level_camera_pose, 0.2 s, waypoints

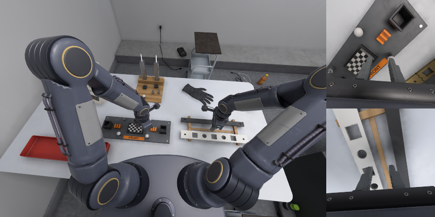R 288 699 319, 0 100 0, 26 0 97, 36. L -100 685 301, 0 100 0, 52 0 -85, 34. Base. Head 0 58. Camera 786, 0 85 53, 100 0 0
R572675330500600500526500597036 L475671325500600500552500415034 B500500500 E500500

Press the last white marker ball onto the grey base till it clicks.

L473671338500600500556500417034 E500499
